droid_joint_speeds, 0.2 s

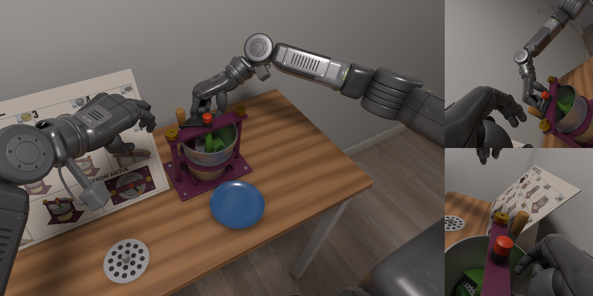R joints 79 12 -70 55 111 -61 -35, 571 63 140, -21 31 -93, 35 91 22, 15, tips 15 25 125, 15 66 125, 7 44 64, -10 42 58, -22 41 52. L joints 62 74 -43 109 118 -49 -46, 476 245 272, 38 -33 -87, -32 83 -46, 31, tips 15 -24 124, 24 -70 126, 6 -70 126, -10 -40 66, -22 -39 60. Torso joints 270. Base. Camera 73 301 666, 57 -34 -75, -48 -87 2

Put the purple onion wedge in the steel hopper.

[0.15, -0.04, 0.08, -0.13, 0.04, -0.17, -0.01, 0.84, 0.000, 0.000, 0.000, 0.000, 0.000, 0.000, 0.000, 0.002, 0.024, 0.000, -0.002, 0.014, 0.000, -0.001, 0.008, 0.00, 0.00, 0.00, 0.00, 0.00, 0.00, 0.00, 0.67, 0.000, 0.000, 0.000, 0.000, 0.000, 0.000, 0.000, 0.000, 0.000, 0.000, 0.000, 0.000, 0.000, 0.000, 0.000, 0.000, 0.000, 0.000, 0.00]
